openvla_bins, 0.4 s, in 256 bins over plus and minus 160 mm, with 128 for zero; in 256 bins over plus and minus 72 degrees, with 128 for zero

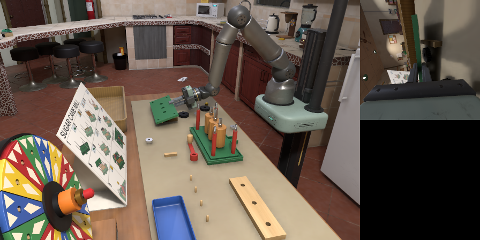R -43 -81 1344, -94 35 -6, 28 83 48, 10. Base. Camera 592, 1 -90 -45

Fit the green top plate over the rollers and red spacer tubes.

128 128 127 128 128 128 0 128 128 128
